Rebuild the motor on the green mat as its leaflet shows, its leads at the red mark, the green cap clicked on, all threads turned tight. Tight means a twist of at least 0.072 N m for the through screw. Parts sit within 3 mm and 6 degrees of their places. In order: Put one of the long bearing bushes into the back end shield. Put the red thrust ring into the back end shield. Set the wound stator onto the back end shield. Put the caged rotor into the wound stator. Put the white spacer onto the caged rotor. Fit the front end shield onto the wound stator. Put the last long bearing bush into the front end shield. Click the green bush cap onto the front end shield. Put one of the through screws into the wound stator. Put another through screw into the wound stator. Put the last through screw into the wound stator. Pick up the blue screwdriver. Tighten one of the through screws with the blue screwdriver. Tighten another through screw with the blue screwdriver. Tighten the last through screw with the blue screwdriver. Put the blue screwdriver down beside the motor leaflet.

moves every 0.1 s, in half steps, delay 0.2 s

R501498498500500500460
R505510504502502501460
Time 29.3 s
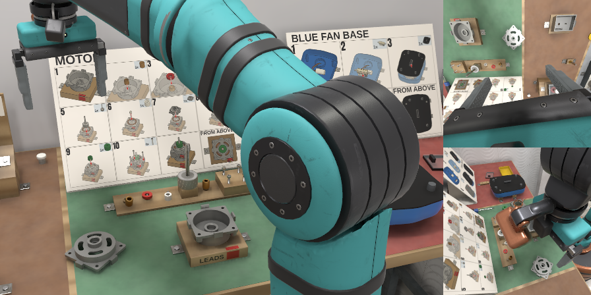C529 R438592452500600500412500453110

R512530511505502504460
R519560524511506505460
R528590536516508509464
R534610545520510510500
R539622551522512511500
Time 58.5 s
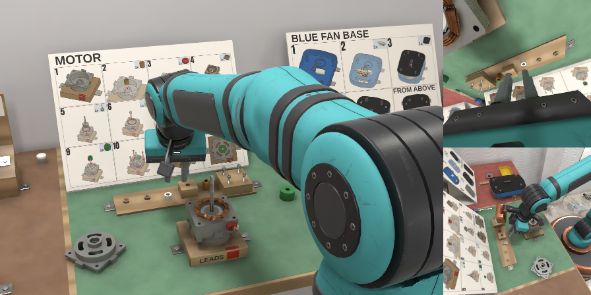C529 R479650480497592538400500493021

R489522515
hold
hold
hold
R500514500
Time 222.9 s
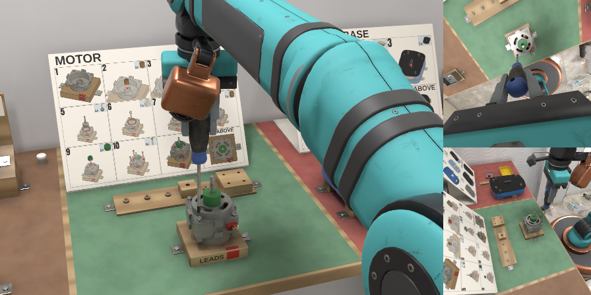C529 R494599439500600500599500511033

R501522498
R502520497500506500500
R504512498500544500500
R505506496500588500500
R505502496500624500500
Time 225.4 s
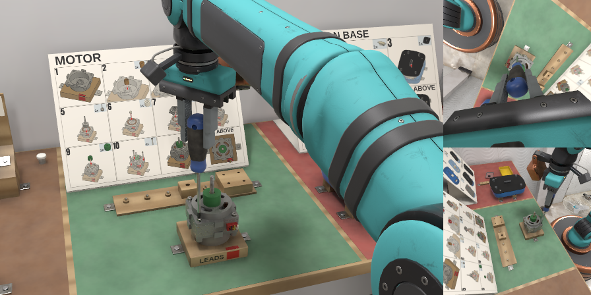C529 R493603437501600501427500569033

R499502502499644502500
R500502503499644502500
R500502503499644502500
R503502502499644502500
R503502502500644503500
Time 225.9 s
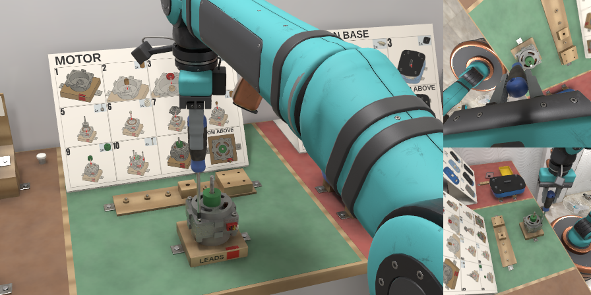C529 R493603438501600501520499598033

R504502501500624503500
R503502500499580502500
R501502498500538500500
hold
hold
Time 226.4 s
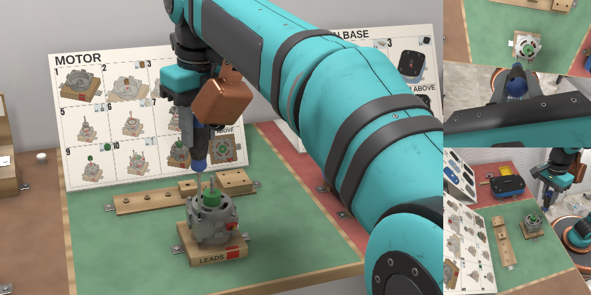C529 R493603439500600500581500558033

hold
R500498500
R500494500500492500500
R498494499500456500500
R498494496500412500500
R499494494500376500500
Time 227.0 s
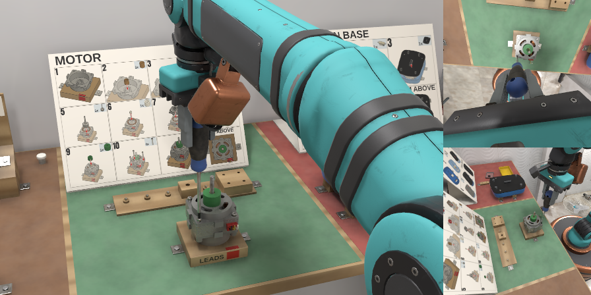C529 R493603439500600500581500559033

R498496493500362500500
R499496494500358500500
R499498494500358500500
R499498494500358500500
R500498493500358500500
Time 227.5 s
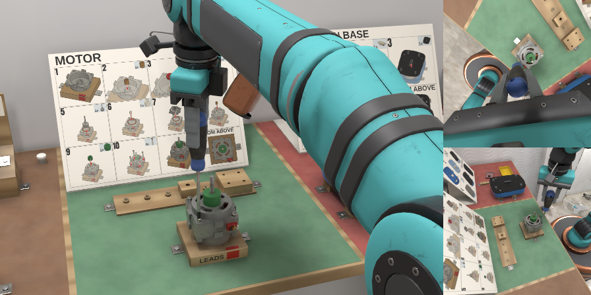C529 R493603438500600500508500600033

R502498494500358500500
R503498492502356501500
R505498494500356500500
R504498495500356500500
R505498496500358500500
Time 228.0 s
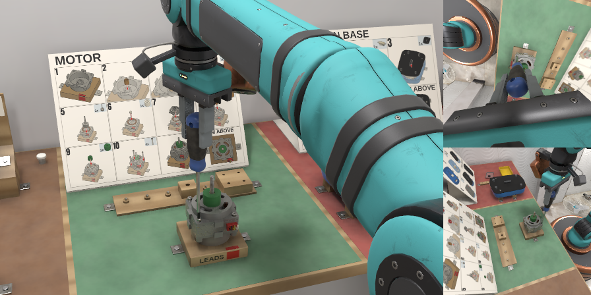C529 R493603437500600500419500559033

R505498496500358500500
R507498498500358500500
R505498496500356500500
R506498499498356499500
R504498501498356499500
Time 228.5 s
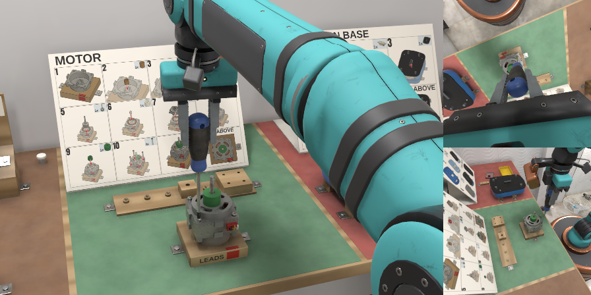C529 R494603437500600501407501463033

R504498501498358499500
R504498501498358499500
R503498502498358499500
R502498501498356499500
R500498503498356499500
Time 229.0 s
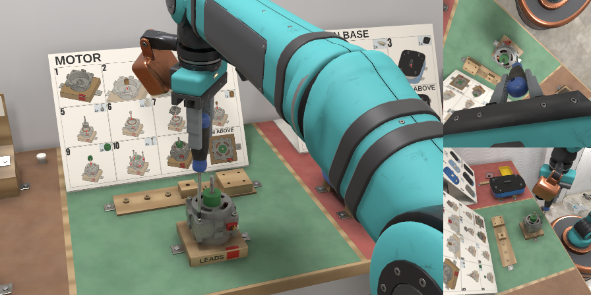C529 R494603437500600501483501401033

R500498503498360499500
R502502501498394499500
R500506500
R501506498498512499500
R501506496498574499500
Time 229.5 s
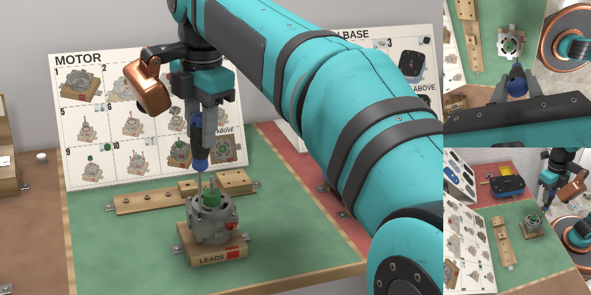C529 R494603438500600501569501427033

R502504494497620500500
R503502492498638499500
R502502491497644500500
R500502493497646500500
R499502492497646500500
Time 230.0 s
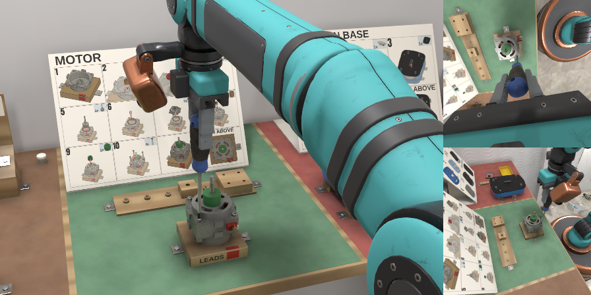C529 R494603438500600501518501402033

R498502493498646499500
R496502492498644499500
R496502495497644500500
R496502495497646500500
R496502495497646500500
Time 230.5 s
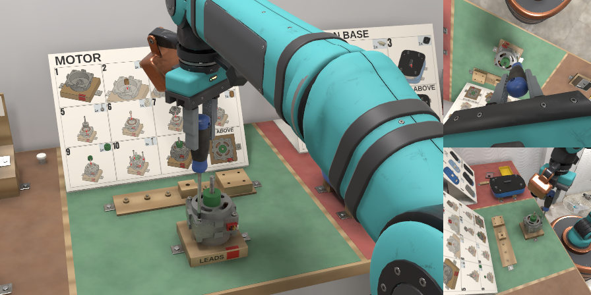C529 R494603437500600501426501433033

R495502496497646500500
R495502496497644500500
R496502499497646500500
R496502499497646500500
R497502500499646502500
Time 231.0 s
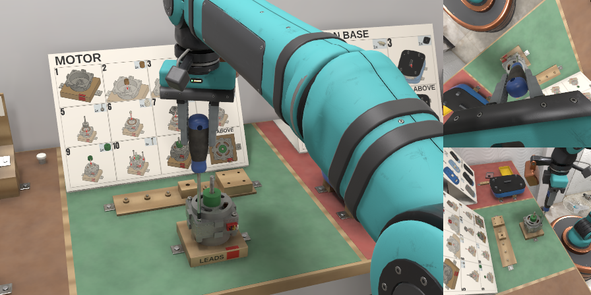C529 R493603437500600501404500528033

R497502500499644502500
R499502502499644502500
R499502502499644502500
R500502503499646502500
R502502501499646502500
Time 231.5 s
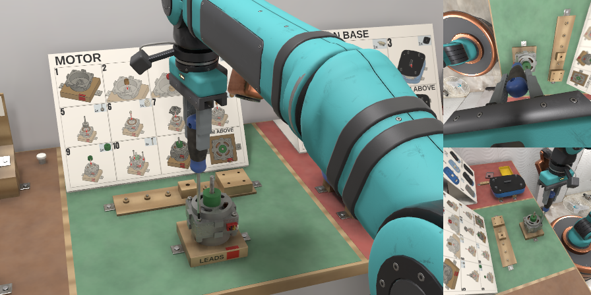C529 R493603438500600501473500596033

R502502501499646502500
R502502501500644500500
R503502500498616499500
R503502500497574500500
hold
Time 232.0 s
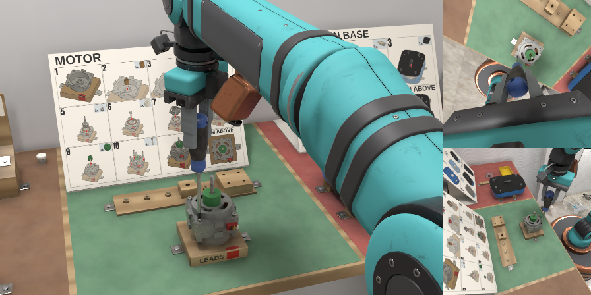C529 R493603438500600501568499574033

hold
hold
hold
R500498497
R500494497500494500500
R498494496500456500500
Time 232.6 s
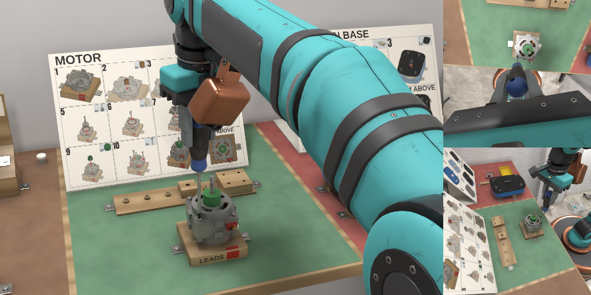C529 R493603439500600500582500557033

R498494496500412500500
R498494493500376500500
R498496493500360500500
R498496493500358500500
R499498494500356500500
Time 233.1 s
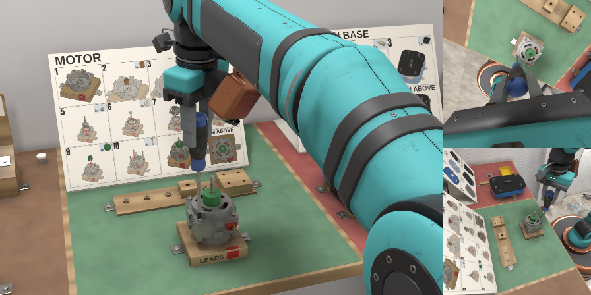C529 R493603438500600500538500593033

R500498493500358500500
R502498494500358500500
R503498492502358501500
R502498494500356500500
R504498495500356500500
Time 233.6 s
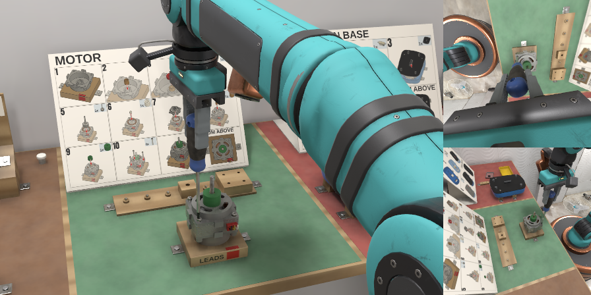C529 R493603437500600500441500581033

R504498495500356500500
R505498496499358502500
R505498496499358502500
R505498496500356500500
R505498496500356500500
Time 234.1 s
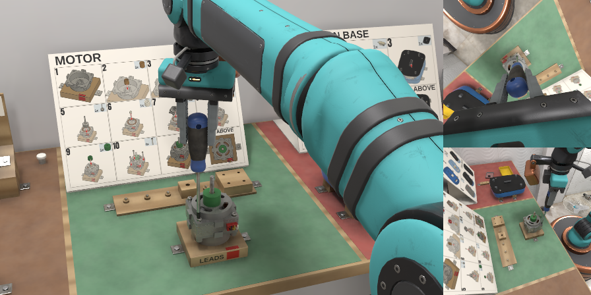C529 R493603437500600500400500492033

R506498499500356500500
R506498499498358499500
R504498501498358499500
R504498501498358499500
R503498502498356499500
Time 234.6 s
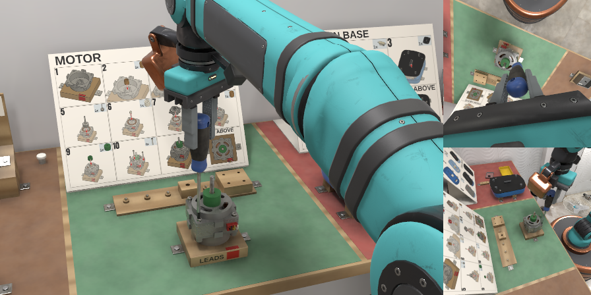C529 R494603437500600501454501411033

R503498502498356499500
R500498503498356499500
R500498503498360499500
R500502503498394499500
R500506500
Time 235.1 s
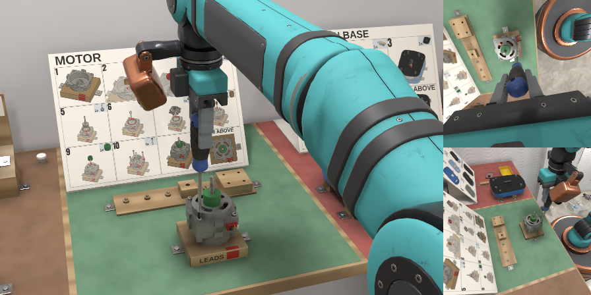C529 R494603438500600501552500414033

R501506498498514499500
R502506494498576499500
R502504494497620500500
R503504492497638500500
R502502491498644499500
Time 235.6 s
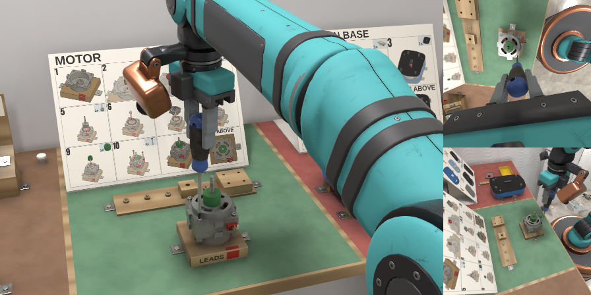C529 R494603438500600501546500411033

R499502492498644499500
R499502492498646499500
R498502493497644500500
R498502493499646502500
R498502493497646500500
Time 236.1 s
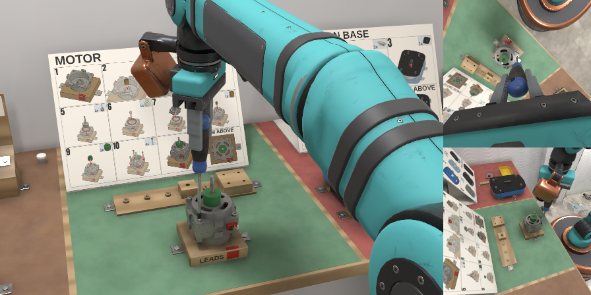C529 R494603437500600501449501414033

R496502495497646500500
R495502496497646500500
R495502496497644500500
R495502496498644499500
R494502498498646499500
